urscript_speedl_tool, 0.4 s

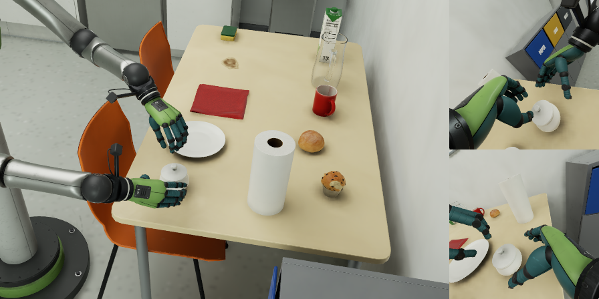R -118 932 965, 24 56 79, 96 1 -29, 96, tips 15 -12 123, 21 106 124, 4 106 125, -13 107 122, -28 104 102. L -113 870 1052, 22 95 -22, -65 31 70, 33, tips 15 -23 124, 21 -71 125, 4 -71 126, -12 -72 122, -27 -74 109. Camera 1024, 4 64 77, 100 -6 0

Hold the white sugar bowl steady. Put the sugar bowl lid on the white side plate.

speedl(in_tool([0.004, 0.001, 0.108, 0.00, 0.00, 0.00]), a=5) # right
rq_move(0) # right
set_thumb([0.000, 0.000, 0.000]) # right
set_index([0.000, 0.000, 0.000]) # right
set_middle([0.000, 0.000, 0.000]) # right
set_ring([0.000, 0.000, 0.000]) # right
set_little([0.000, 0.000, 0.000]) # right
speedl(in_tool([-0.003, 0.003, 0.079, 0.00, 0.00, 0.00]), a=5) # left
rq_move(167) # left
set_thumb([0.000, 0.000, 0.000]) # left
set_index([0.000, 0.000, 0.000]) # left
set_middle([0.000, 0.000, 0.000]) # left
set_ring([0.000, 0.000, 0.000]) # left
set_little([0.000, 0.000, 0.000]) # left
